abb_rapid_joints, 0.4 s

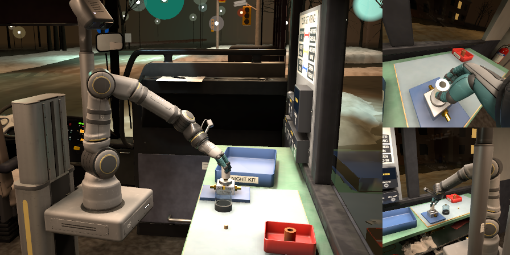R joints -58 -5 -26 128 -64 38 138, 460 140 973, 39 34 -85, 65 -76 -1, 23, tips 13 20 105, 18 56 105, 4 55 105. Torso joints 488. Base. Camera 714 -1182 1424, -27 94 -22, 96 27 0
MoveAbsJ [-58.0,-5.0,-26.3,128.3,-63.7,38.1,137.9], vmax, fine, tool0;
g_MoveTo 23.2;
Set_thumb [12.8,19.7,104.7];
Set_index [17.7,55.8,105.0];
Set_middle [3.8,55.4,105.0];
Set_torso [487.7];
Set_base [0.0,0.0,0.0];

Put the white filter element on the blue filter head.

MoveAbsJ [-57.6,-3.6,-26.2,129.2,-65.7,36.6,140.8], vmax, fine, tool0;
g_MoveTo 8.3;
Set_thumb [14.2,32.9,101.1];
Set_index [17.3,45.9,102.5];
Set_middle [3.2,52.0,103.6];
Set_base [0.0,0.1,0.0];
